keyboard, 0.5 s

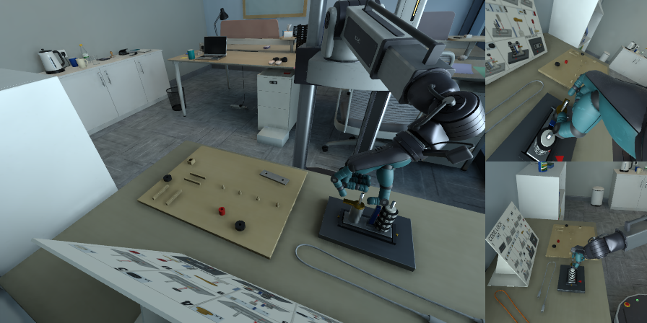R 223 361 331, -19 94 -28, -93 -8 35, 21, tips 17 20 105, 17 76 105, 6 36 86, -9 31 78, -18 32 70. Base. Camera 443, -3 59 81, 100 6 0

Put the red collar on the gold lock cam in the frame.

> r13 x1
